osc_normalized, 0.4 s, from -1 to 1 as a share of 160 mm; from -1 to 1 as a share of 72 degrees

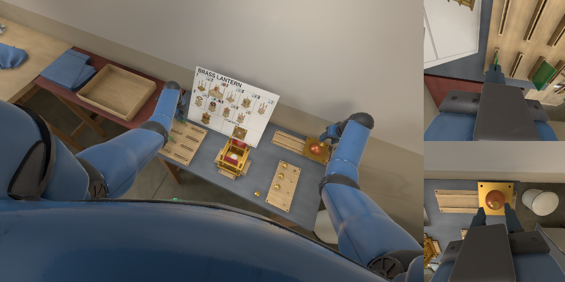R 627 -406 129, 20 0 -98, 0 -100 1, 44. L 598 330 67, 0 0 -100, -98 19 0, 2. Base. Camera 91 16 932, 43 12 -89, 26 -97 0

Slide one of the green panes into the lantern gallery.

[0.000, 0.000, 0.000, 0.000, 0.000, 0.000, 0.07, -0.006, -0.035, 0.270, 0.000, 0.001, 0.014, 0.93, 0.000, 0.000, 0.000]
